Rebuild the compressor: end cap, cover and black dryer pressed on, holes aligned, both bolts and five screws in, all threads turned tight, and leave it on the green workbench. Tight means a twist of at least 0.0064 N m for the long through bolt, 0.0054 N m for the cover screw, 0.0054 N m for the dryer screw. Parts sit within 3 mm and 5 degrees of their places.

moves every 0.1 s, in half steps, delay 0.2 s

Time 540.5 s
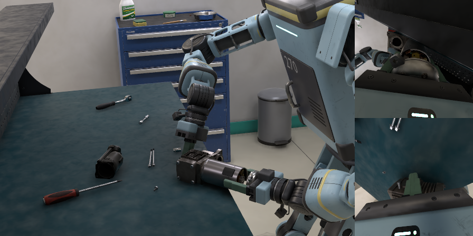C521 R498674603474590465553543573000e514607697 L533670576419497559441504419071e607630487

hold
L500500500
hold
hold
L497498501
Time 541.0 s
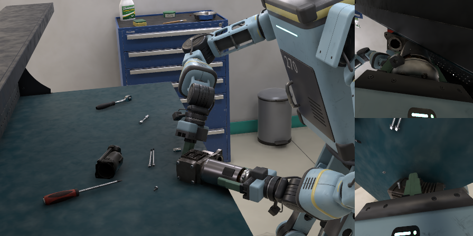C521 R498674603474590465553543573000e514607697 L530671578419497558442504419071e606631489

L495498501500502500500
L493498503
L495500504
L495500504
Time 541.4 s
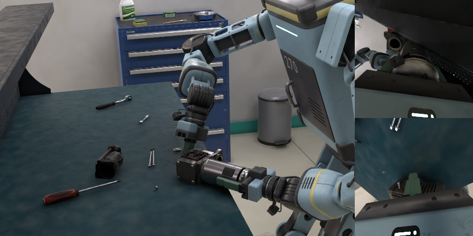C521 R498674603474590465553543573000e514607697 L529670578419497559441504419071e606631489

L495500504
L495500504
L495500504
L500500500
